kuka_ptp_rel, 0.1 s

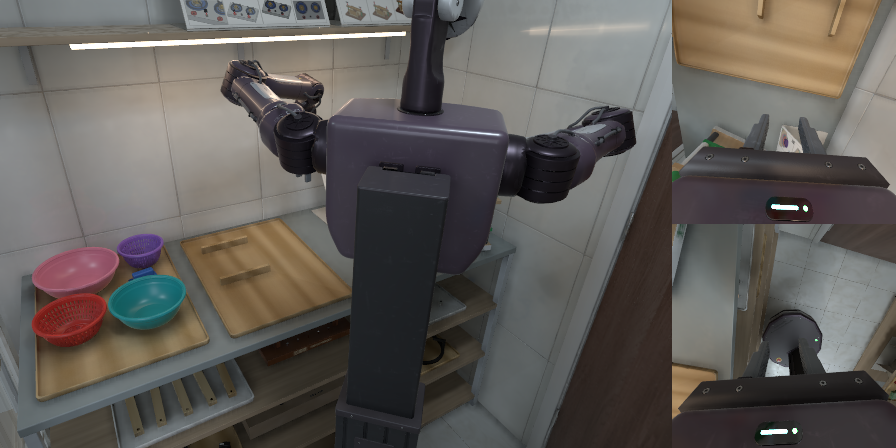R joints 95 37 -116 124 -69 -10 22, 343 -126 160, 0 0 -100, -45 -89 0, 42. L joints 110 48 -123 74 -76 18 76, 558 382 259, 0 0 -100, 61 79 0, 42. Torso joints 857. Base. Camera -739 -52 823, 85 21 -48, 25 -97 2

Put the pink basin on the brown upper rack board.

R: PTP_REL {A1 0.01, A2 0.20, A3 -0.05, A4 0.06, A5 0.07, A6 -0.04, A7 -0.15}
L: PTP_REL {A1 0.03, A2 -0.06, A3 0.03, A4 0.10, A5 -0.04, A6 -0.04, A7 0.14}
